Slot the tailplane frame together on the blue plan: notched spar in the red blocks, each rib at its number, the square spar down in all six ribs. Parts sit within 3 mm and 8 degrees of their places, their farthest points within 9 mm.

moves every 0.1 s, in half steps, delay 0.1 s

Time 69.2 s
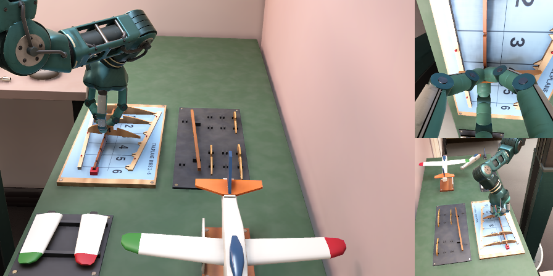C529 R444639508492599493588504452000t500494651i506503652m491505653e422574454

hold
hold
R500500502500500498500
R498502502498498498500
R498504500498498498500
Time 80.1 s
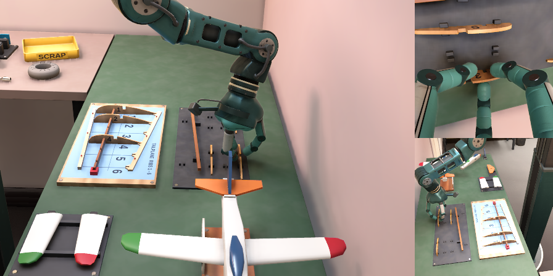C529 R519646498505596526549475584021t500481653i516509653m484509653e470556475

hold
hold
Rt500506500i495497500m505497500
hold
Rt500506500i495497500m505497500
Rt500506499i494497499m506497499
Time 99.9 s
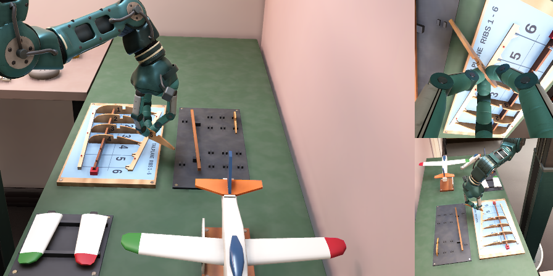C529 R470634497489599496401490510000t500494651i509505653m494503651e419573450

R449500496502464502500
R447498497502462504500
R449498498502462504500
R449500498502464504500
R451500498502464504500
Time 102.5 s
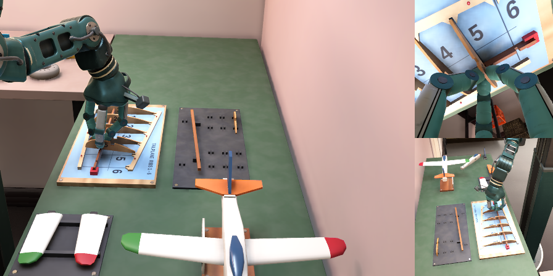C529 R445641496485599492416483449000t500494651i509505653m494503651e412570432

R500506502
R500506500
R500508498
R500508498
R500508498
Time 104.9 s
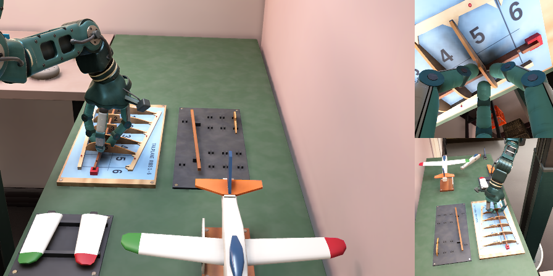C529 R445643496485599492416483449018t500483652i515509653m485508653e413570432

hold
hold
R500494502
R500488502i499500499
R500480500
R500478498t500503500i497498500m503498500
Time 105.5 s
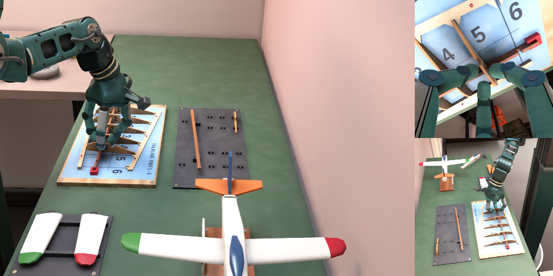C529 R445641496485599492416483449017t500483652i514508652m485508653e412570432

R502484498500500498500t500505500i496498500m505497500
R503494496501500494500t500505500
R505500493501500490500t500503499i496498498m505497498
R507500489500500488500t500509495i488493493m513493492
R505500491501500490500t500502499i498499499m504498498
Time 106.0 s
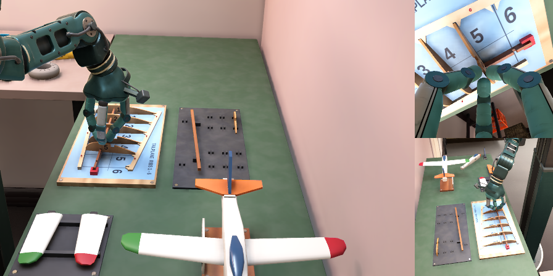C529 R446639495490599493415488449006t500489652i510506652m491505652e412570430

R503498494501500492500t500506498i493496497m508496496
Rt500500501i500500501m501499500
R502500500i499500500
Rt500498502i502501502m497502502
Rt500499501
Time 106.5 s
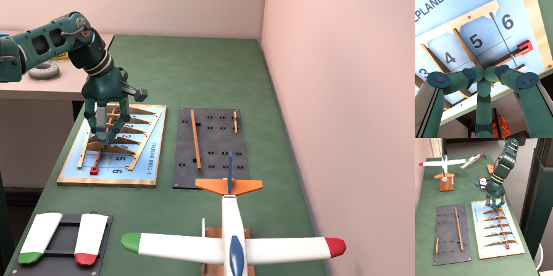C529 R447638494495600493414492449001t500491652i508504651m493504651e413569428

hold
R498502498
R496504499
R498506498
R500506498
R498508498
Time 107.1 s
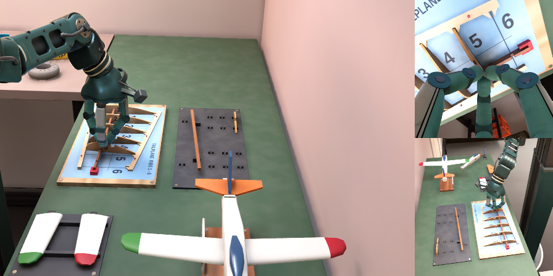C529 R447639494495600493414492449004t500490653i509505653m492505652e413569428

R496512499
R498514498
R498512500
R500512498
R500514498t500499500
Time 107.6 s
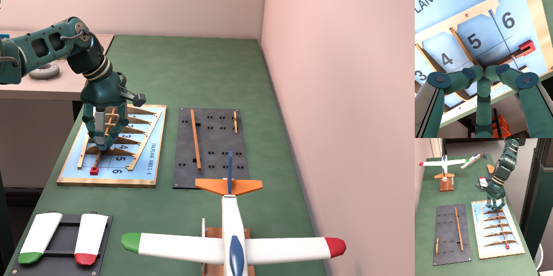C529 R446641494495600494414492449004t500490653i509505653m491505652e413569427

R500516498498500500500
Rm498501501
R500516496
Rm498501502
hold
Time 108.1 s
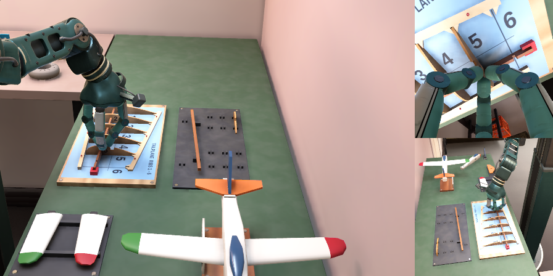C529 R446641494495600494414493449004t500490652i509505653m491505651e413569428

hold
R499510494t500498502m498501503
R499504494t500494502i503502500m494503503
R500496496t500489501i507504500m489506503
R502488498t500488501m488507503
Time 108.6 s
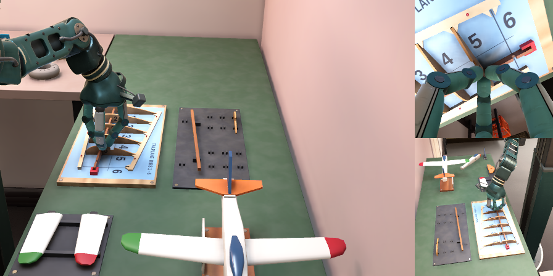C529 R446641494495600494414492449005t500489652i510506653m492505652e413569427

R509482505500502500500t500494500m489506502
R520480514502504500500t500500499i502501500m498501499
R537488526506508499500t500503499m503498498
R555494535508512497500
R570498546508514497500
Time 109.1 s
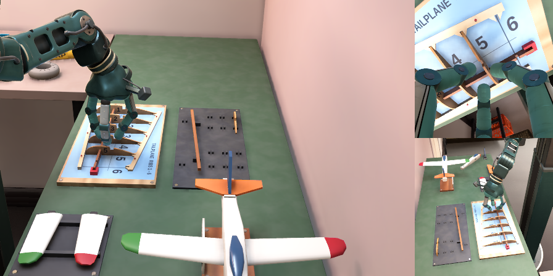C529 R450637496495600495413493452023t500480652i516509653m481511653e412570431

R579500553510516499500
R584500556512518499500
R586498556512518497500
R586498558512518497500
R586498556510518497500
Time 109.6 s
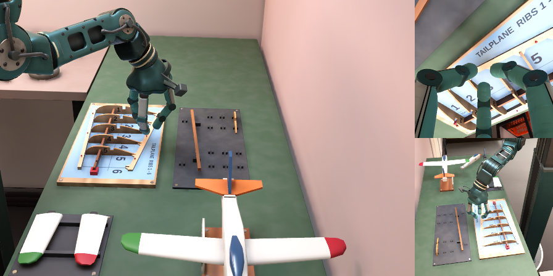C529 R471637510496600505406498465021t500482652i516509653m484509653e418573448

R586498556512518497500
R584498556512518499500
R584498556512518499500
R586498558512518497500
R584498556512518497500
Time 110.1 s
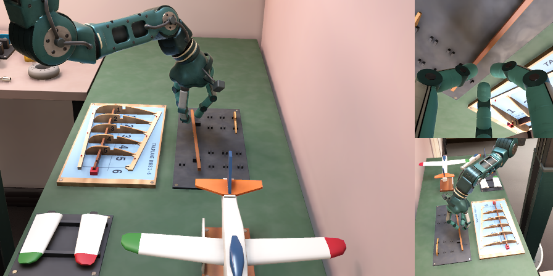C529 R494637525499599516402502481021t500482652i516509653m484509653e432572465

R581498554510518497500
R573498549510516497500
R562500543510514497500
R544502529506510499500
R529502519504506500500
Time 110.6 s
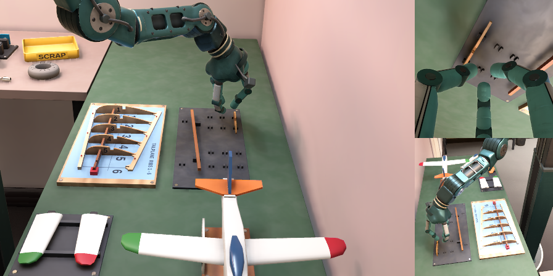C529 R514637539504597525400505496021t500482652i516509653m484509653e448566480

R515506508
R504508503
R500506500
R498504500
hold
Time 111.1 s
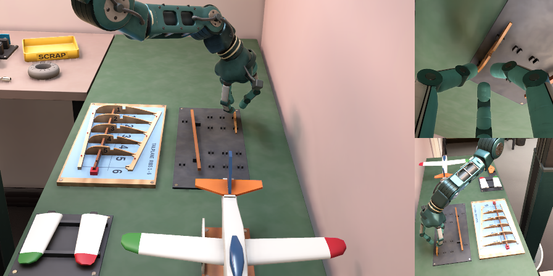C529 R518638542505596526400505499021t500482652i516509653m484509653e453563483

R500502500
hold
hold
R500508500
R500516500
R500520500
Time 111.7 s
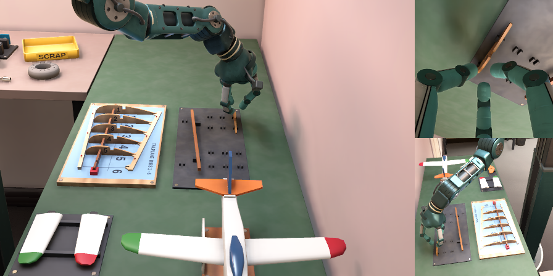C529 R518639542505596526400505499021t500482652i516509653m484509653e453563484

R500520502
R500520502
R500520500
R500516500
R500510500
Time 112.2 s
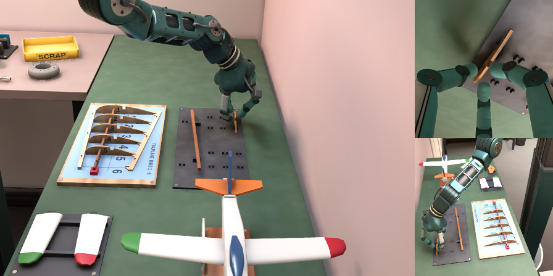C529 R518645542505596526400505499021t500482652i516509653m484509653e455561486

hold
hold
hold
Rt500504500i495497500m505497500
hold
Rt500504500
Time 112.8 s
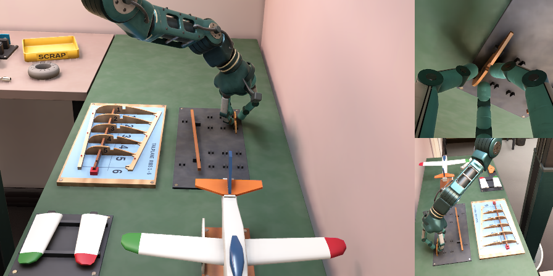C529 R518646542505596526400505499017t500483652i514508653m486508653e456560487

Rt500504501i495497500m505497500
Rt500504500i495497500m505497500
Rt500505500i495497500m505497500
Rt500501499i494497499m501499499
Rt500506497i492496495m507496495
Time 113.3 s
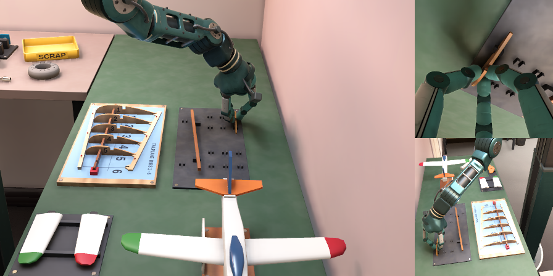C529 R518646542505596526400505499005t500488653i509505654m491505654e456560487

R500502500t500515491i482489486m518489487
Rt500524485i474485477m526485479
Rt500525484i473484477m526485479
Ri474485478m527485478
Rt500524485i473485477
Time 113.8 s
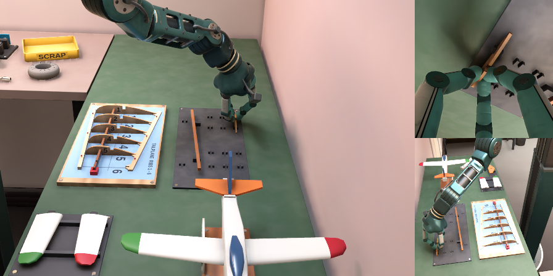C529 R518646542505596526400505499000t500489652i506503651m494503651e456560487

hold
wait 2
R500492500
R500484500
R500476500
R502470500
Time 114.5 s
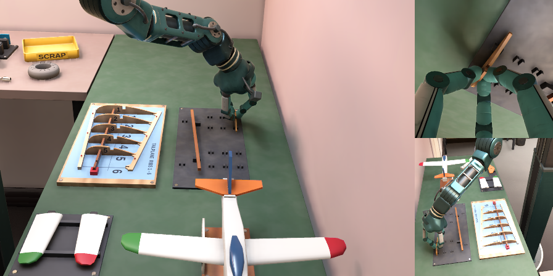C529 R518645542505596526400505499000t500489652i506503651m494503651e455561486

R500468498
R500468498500502500500
R500474500
R500482500500500500500
R500490500
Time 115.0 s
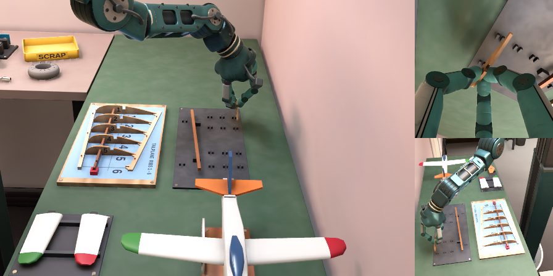C529 R518637542505596526400506500000t500489652i506503651m495503651e452563483

hold
hold
hold
B496500500
B483500500
B467500500
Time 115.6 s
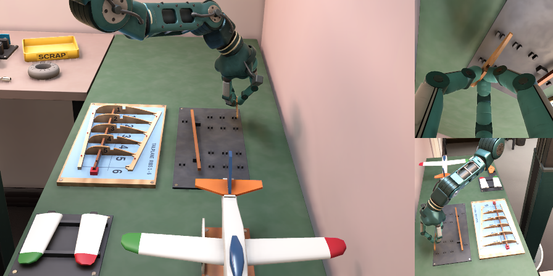C529 R518636542505596526400505499000t500489652i506503651m495503651e451563483

B455500499
B452500499
B457500499
R500500500 B470500499
B486500499
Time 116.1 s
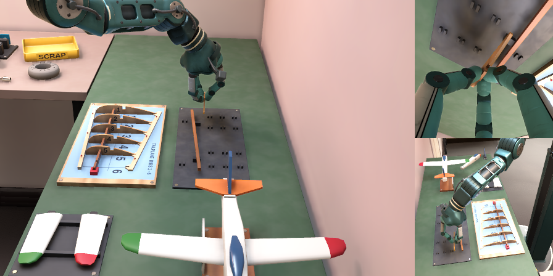C529 R496635546506596526400506499000t500489652i506503651m495503651e431563486

hold
hold
hold
hold
hold
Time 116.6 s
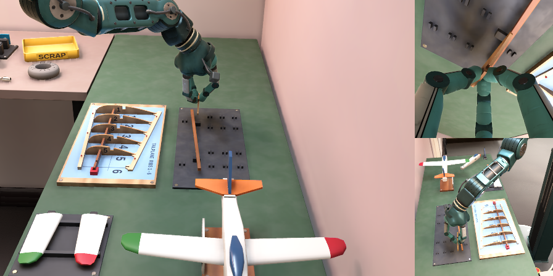C529 R495636546505596526400505500000t500489652i506503651m495503651e427563486

hold
hold
hold
hold
hold
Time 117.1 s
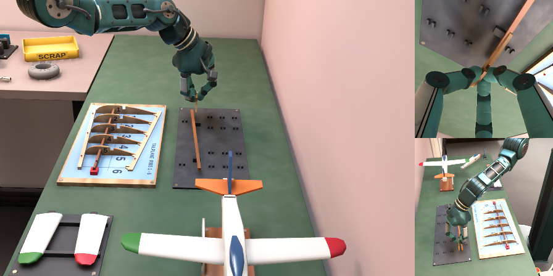C529 R494636546505596526400506499000t500489652i506503651m495503651e427563486

R496496499500504500500
R497496494502508504500
R497494488503518508500
R498492484505528509500
R495486478506536513500
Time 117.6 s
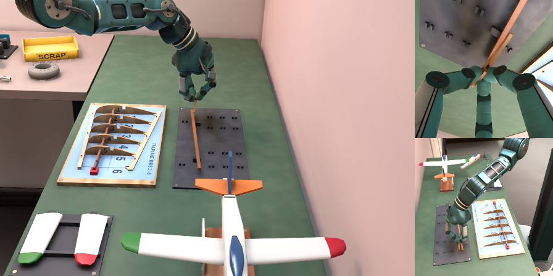C529 R493635545504596527400503506000t500489652i506503651m495503651e427564486

R491484475508542515500
R489484473508546515500
R490486471508546513500
R490486471508546513500
R488488471508548513500
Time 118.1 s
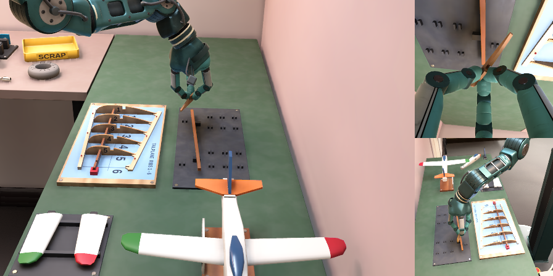C529 R491631538504594533410489543000t500489652i506503651m495503651e425565483

R486490471509548511500
R484494470509548511500
R482496468509548511500
R482496468509546509500
R482500466509548509500
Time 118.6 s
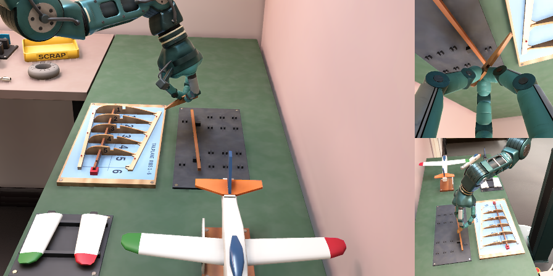C529 R487628531511592538439476576000t500489652i506503651m495503651e421568479

R480502466509548509500
R480504468509548507500
R478506467509548505500
R478506467511548505500
R476508469511548505500
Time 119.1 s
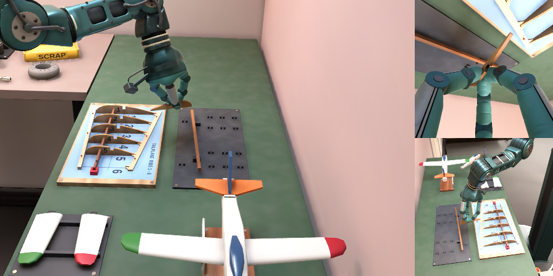C529 R482629522522590538479466592000t500489652i506503651m495503651e415570473

R476508469511548505500
R476508471511548505500
R478508470511548505500
R478508470511548505500
R478506472510548503500
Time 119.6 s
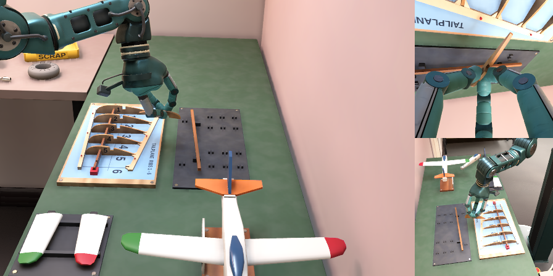C529 R476631513535587534521457588000t500489652i506503651m495503651e409572467

R479506474510548503500
R479504476509548505500
R481504478509550505500
R483502480510548503500
R484502482510548503500
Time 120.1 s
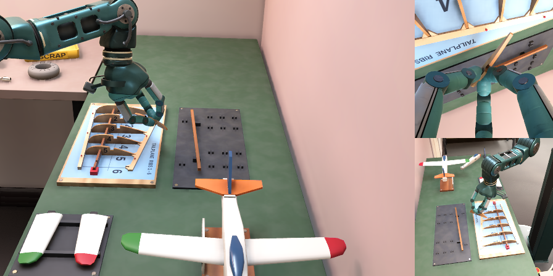C529 R471632506546586524558451565000t500489652i506503651m495503651e404573463

R482500482509548505500
R482498482509550507500
R484498484509550507500
R486498486507548509500
R484498488507548509500
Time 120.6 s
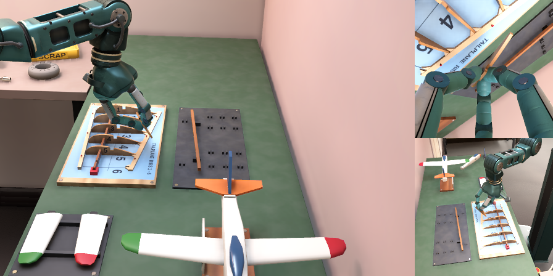C529 R467632501550586509582450529000t500489652i506503651m495503651e401574460

R484498488507548509500
R484498486505548511500
R484498486506548513500
R484498488506548513500
R486498488504548516500
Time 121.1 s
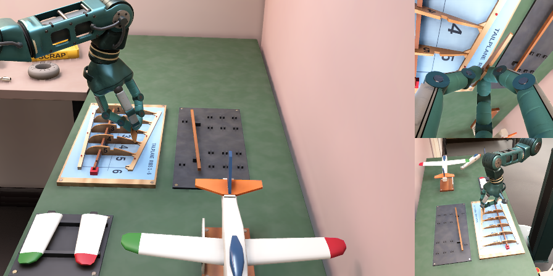C529 R462632497541591493590458487000t500489652i506503651m495503651e401574460

R486498488504548516500
R486500486504548518500
R486500484504546518500
R486500484504546518500
R486502482502546520500
